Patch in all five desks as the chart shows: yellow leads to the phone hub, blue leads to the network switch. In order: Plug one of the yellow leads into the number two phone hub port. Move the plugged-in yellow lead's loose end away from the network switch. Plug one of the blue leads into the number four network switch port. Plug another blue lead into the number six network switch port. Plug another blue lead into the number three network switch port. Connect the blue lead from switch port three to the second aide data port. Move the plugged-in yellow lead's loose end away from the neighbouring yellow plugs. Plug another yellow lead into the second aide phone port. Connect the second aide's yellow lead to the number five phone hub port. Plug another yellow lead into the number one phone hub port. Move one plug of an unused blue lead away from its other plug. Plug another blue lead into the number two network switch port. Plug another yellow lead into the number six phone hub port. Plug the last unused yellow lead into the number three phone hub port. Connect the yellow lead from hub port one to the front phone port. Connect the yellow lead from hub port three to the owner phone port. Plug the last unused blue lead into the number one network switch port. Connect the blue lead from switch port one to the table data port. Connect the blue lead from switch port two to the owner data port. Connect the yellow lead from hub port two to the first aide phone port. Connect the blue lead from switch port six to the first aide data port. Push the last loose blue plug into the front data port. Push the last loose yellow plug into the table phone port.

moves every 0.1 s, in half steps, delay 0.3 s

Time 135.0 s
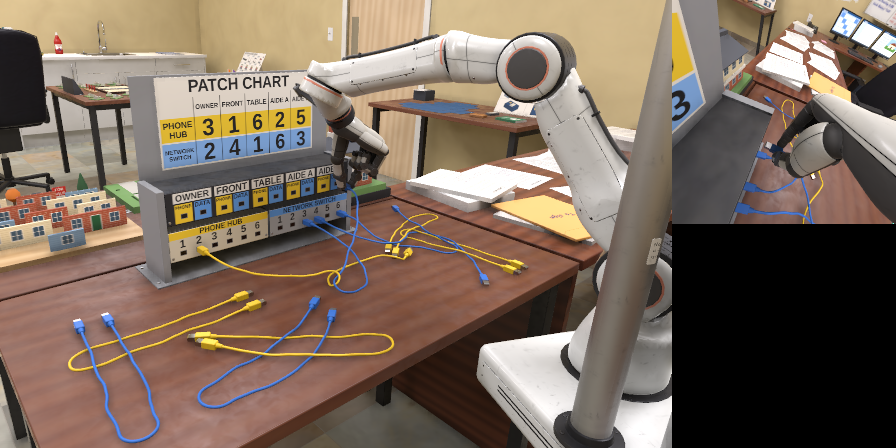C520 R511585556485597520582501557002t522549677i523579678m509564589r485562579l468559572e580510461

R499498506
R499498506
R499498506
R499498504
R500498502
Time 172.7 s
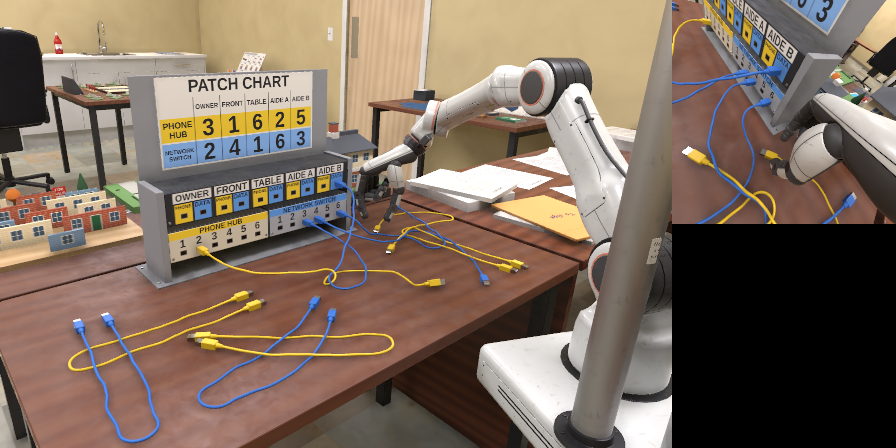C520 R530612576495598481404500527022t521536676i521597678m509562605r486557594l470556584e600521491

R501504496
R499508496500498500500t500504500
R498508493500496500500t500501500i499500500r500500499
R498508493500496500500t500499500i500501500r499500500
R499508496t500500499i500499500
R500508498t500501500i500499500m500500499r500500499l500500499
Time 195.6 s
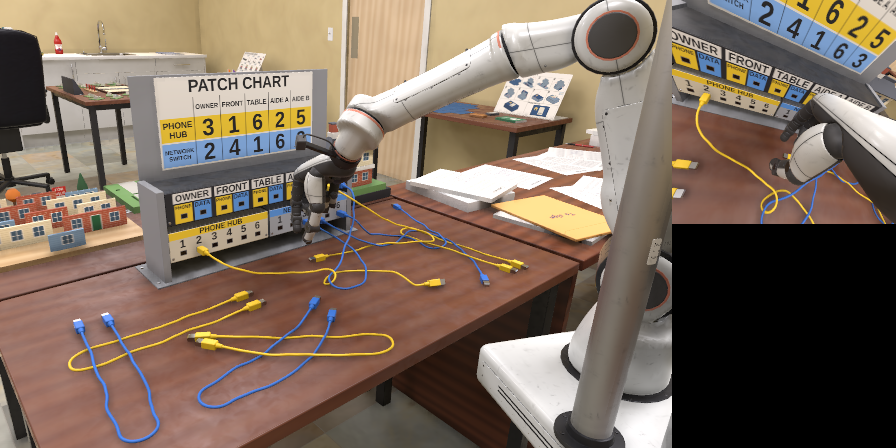C520 R486607516484598490450501586023t521536677i522597678m509562605r486557594l470556584e597499446

R547506543
R532502529
R519500515
hold
hold
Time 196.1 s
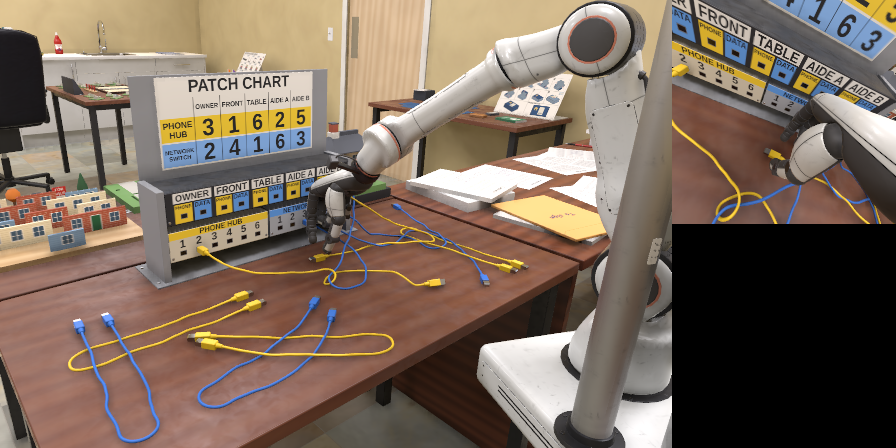C520 R496612526483598489445500584023t521536677i522597678m509562605r486557594l470556584e598500451

hold
R502500500t500504500i500495500
R500502498t500501500i500498500r500500499
R499506498r499500500
R497508495500502500500t500501500i500498500
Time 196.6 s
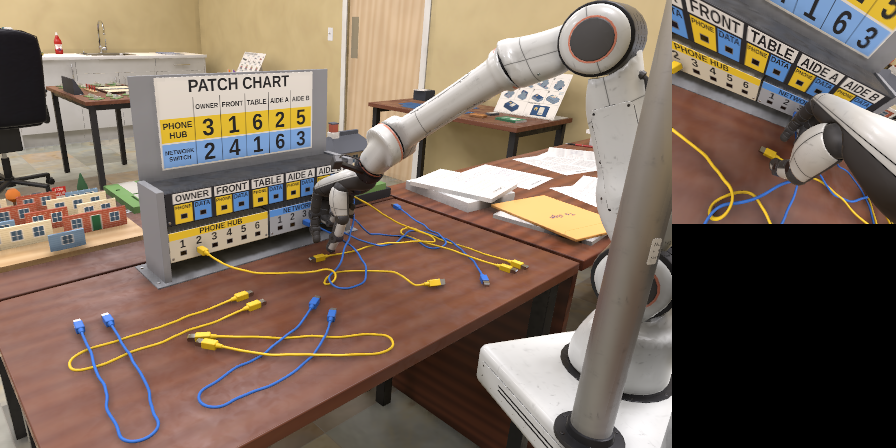C520 R497612527484598489446500584020t522537677i522596678m509562605r486557594l470556584e598500451

R495506495t500501500m500500499r500500499l500500499
R497506495t500503500m500500501r501500500l500500501
R499506498t500501500i500498500m499500500r500500499l500500499
R500508498i499499500m499500501r500500501l500500501
R500508498t499501500
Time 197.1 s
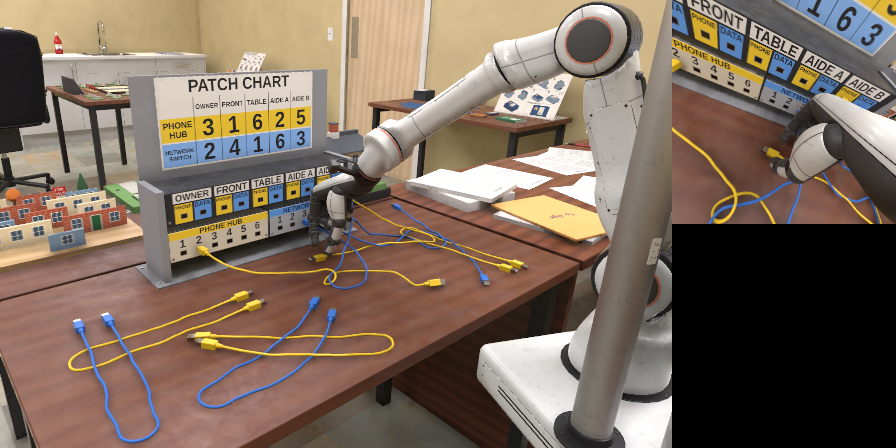C520 R496614526484598490446500584018t522538677i522594678m509562605r486557593l470556584e597500452

R500508498l501500501
R502508499t500501500l501500500
R502508499
R502498499500500500500
Rm500501501
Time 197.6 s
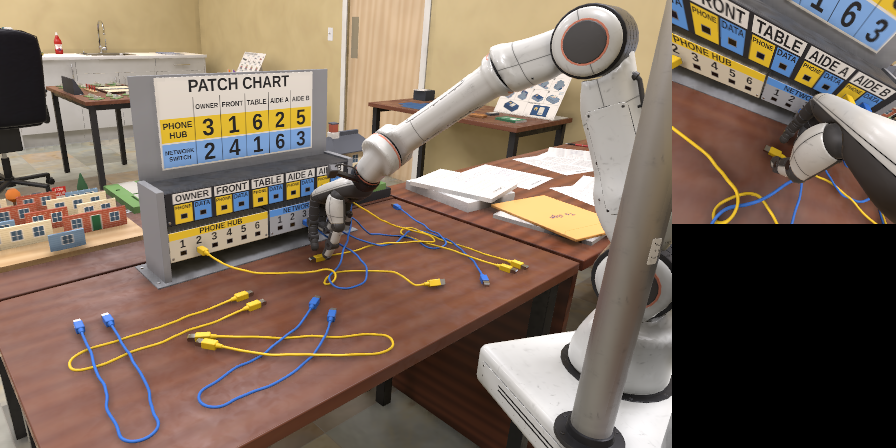C520 R495617526484598490446500584016t521540677i521593678m508562605r486557594l470556585e596501452

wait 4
Rm501500500
R500500498
R500504498498502501500
R502506499
R502508500498500500500m499500500l501500499
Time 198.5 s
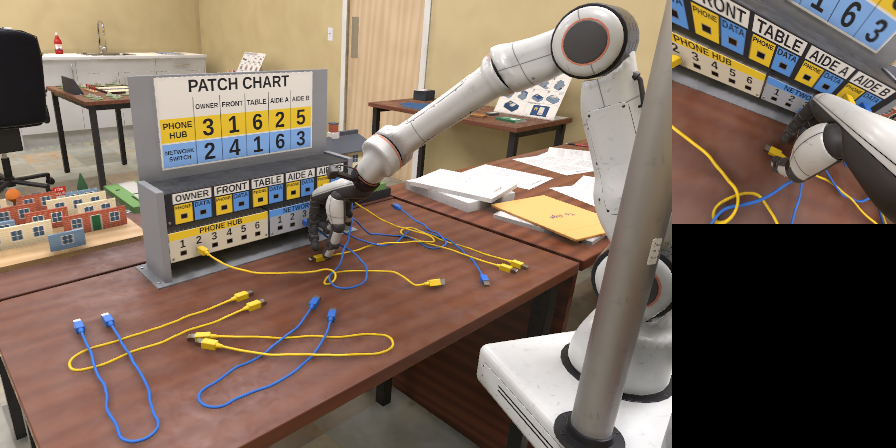C520 R495616526483598490447499585016t521540677i521593678m510562606r486557594l470556585e596501452

R502508499
R502508499
R502510499
R502498499
R502496499498500500500
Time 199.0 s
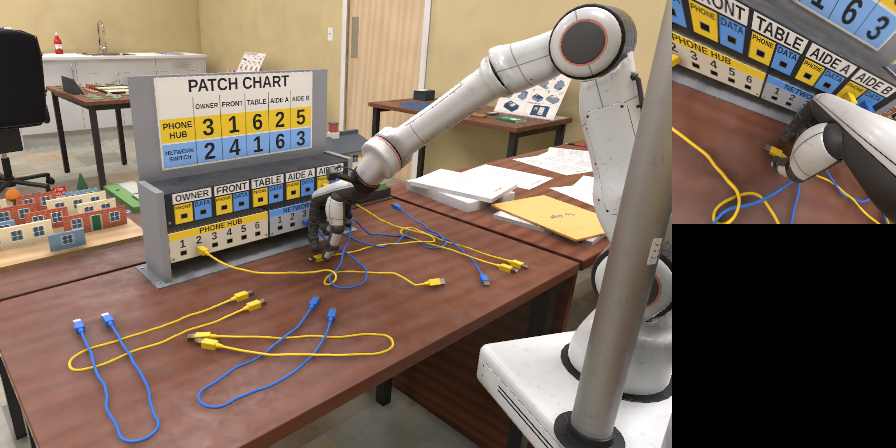C520 R495618526483598490447499585016t521540677i521593678m509562606r486557594l470556584e595501453

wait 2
Rl500500501
hold
R502500499t500505500i501494500
R503498497
R500496498t500505500
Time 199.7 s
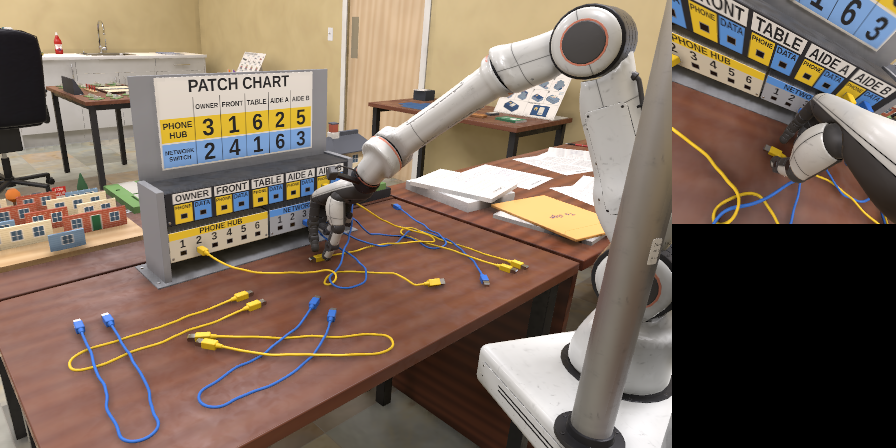C520 R495617526483598490447499585016t521540677i521593678m509562606r486557594l470555585e596501452

R500498498t500501499m500500499r500500499l500500499
Rt500501500m500500499
hold
Rm500500501
R502500499l500500501
R502504499
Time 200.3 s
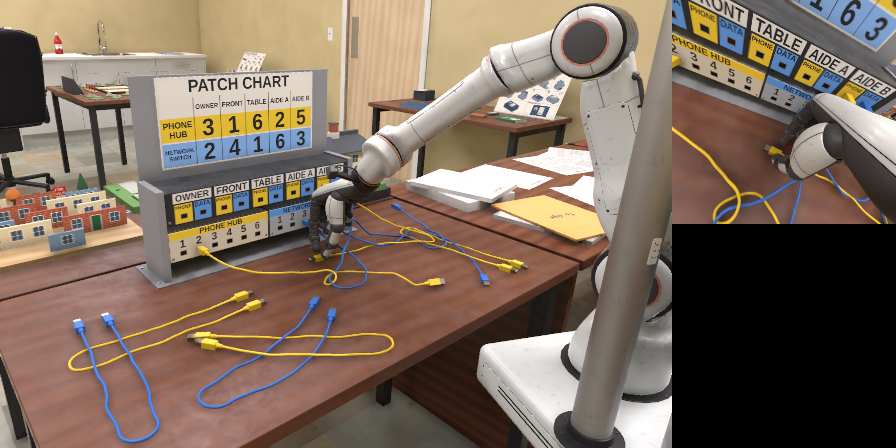C520 R495617526483598490447500585008t522545677i522587678m509562605r486557593l470556584e596501452

R502506499
R502508499l501500500
R502508499
R502496499500500500500m500499499
R502496499r500500501
R500500498498500500500
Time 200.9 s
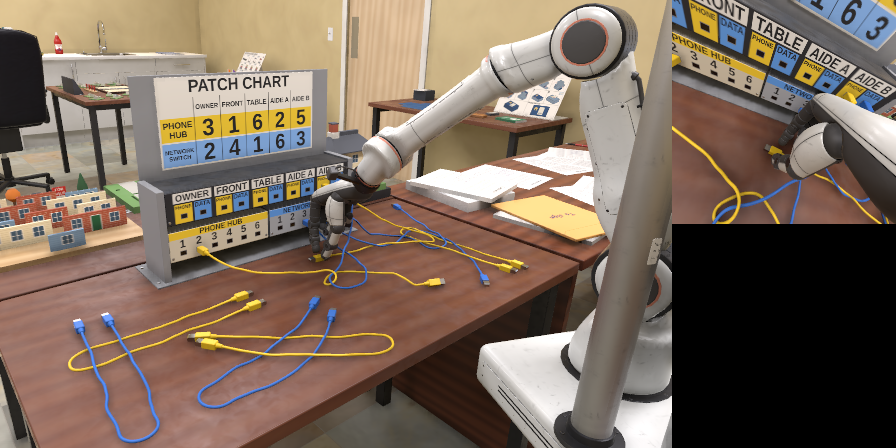C520 R495618526483598491447499585008t522546677i522587678m509562606r486557593l470556585e596501453

hold
hold
R502500499r500501500
Rt500503500i500496500
R502504499t500505500i500494500
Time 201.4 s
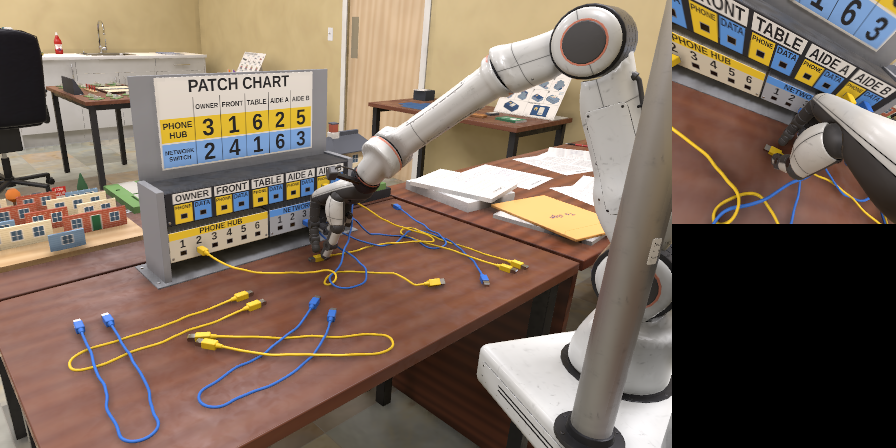C520 R495617526483598491447499585007t522545677i523586678m509562605r486557594l470556585e596501452

R502506499t500505500i500494500
Rt500505500i501494500
Rt500499500i501494500
Ri501494500
Rt500505499i501495498r500500499
R501506496498504500500t500509498i501493497m500500497r500500497l500500497
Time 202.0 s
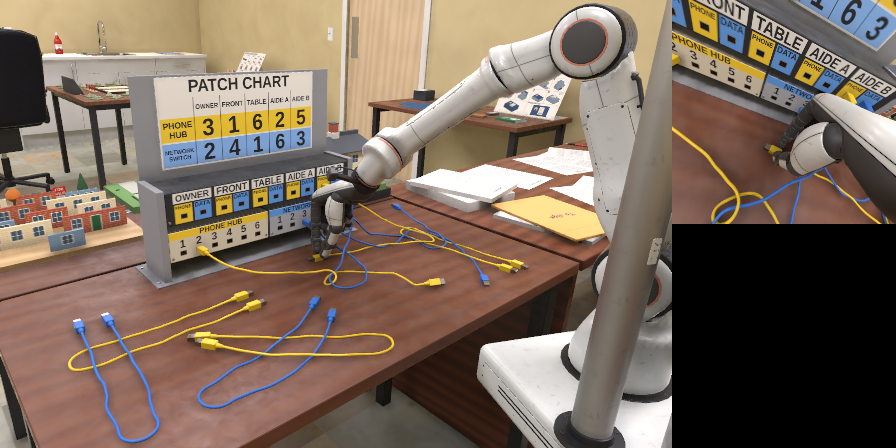C520 R495617526483598491447499585000t522550677i523578679m509561605r486557594l470556585e596501452

R501508496498506500500t500510498i501494497m500500496r500500496l500500496
R503510497m500500495r500500496
R503512497m500500496r499501496l500501497
Rm500500496
R502512499498500500500r499501498l500501498
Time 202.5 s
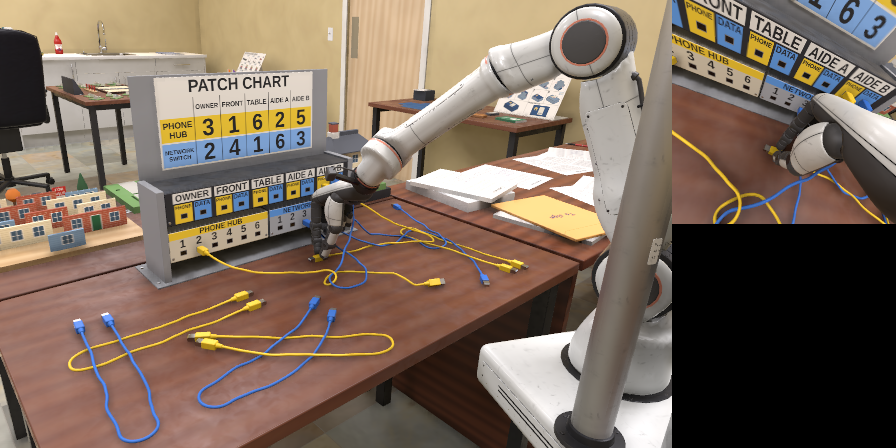C520 R495617526483598491450499586000t521551677i524575677m509562602r486557590l470556581e595501452

hold
hold
R503504497i500496499
R503498497t500501499i499503500m500500501r500500501l501499501
R500498498t500491500i498514501m500500503r500500503l500500502
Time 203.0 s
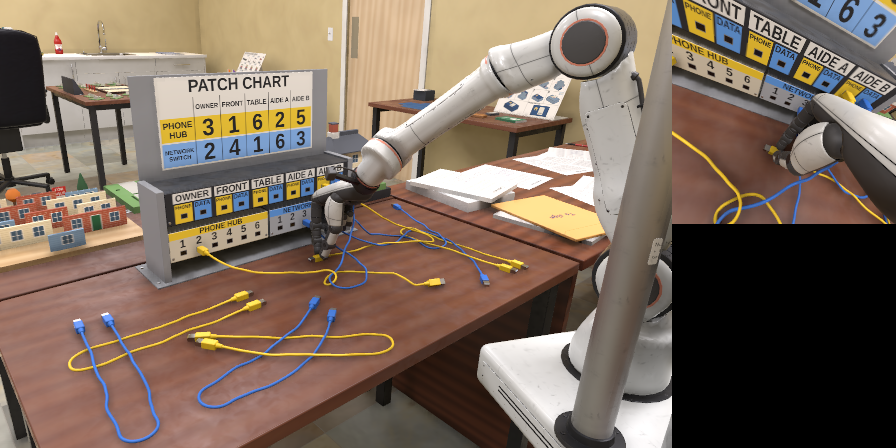C520 R495618526483598491450499586000t521551677i524575677m509562598r486558587l469557579e595501452

R500498498t500483500i498521500m500501505r501498505
R502488500t500483500i498520500m500500504l500500502
R502474500t500491500i499511500m500500504r500500503l501500502
R500468500m500500504r499501502l501500502
R500470498l501500503
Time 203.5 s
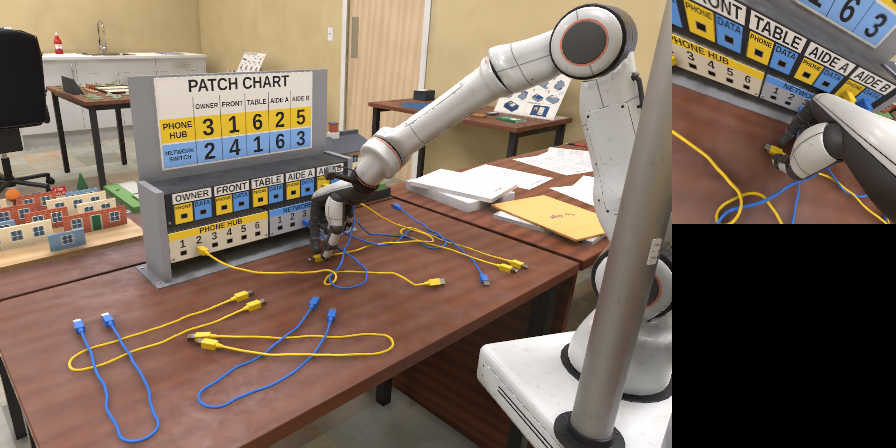C520 R495617526483598490450500586018t521539676i522593678m509562603r486556592l469557581e596501452

R502482499m500500501r500500501l500499502
hold
hold
hold
Rl501500500
